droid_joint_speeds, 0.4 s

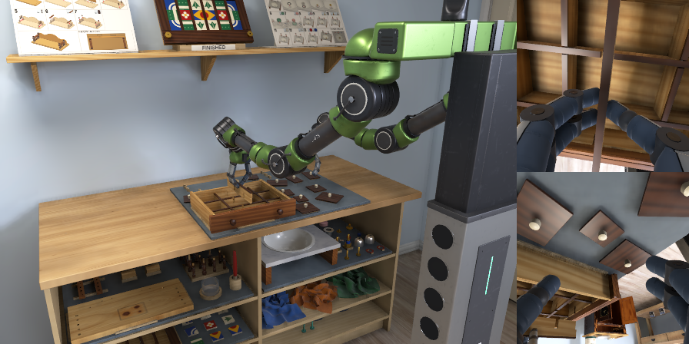R joints -8 47 49 43 -75 156, 708 -3 137, -32 38 -87, -77 -64 0, 83, tips 0 -51 146, 12 49 147, -12 50 146. L joints 13 45 59 36 -109 88, 702 310 136, 0 10 -100, 0 -100 -10, 1, tips 0 9 144, 12 -9 147, -12 -9 147. Torso joints 676. Base. Camera -739 961 723, 84 -43 -32, -46 -89 -1

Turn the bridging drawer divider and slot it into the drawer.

[0.00, 0.00, 0.00, 0.00, 0.00, 0.00, 0.33, 0.000, 0.000, 0.000, 0.000, 0.000, 0.000, 0.000, 0.000, 0.000, 0.00, 0.00, 0.00, 0.00, 0.00, 0.00, 1.00, 0.000, 0.000, 0.003, 0.000, 0.000, -0.003, 0.000, 0.003, -0.003, 0.000, 0.000, 0.000, 0.000]
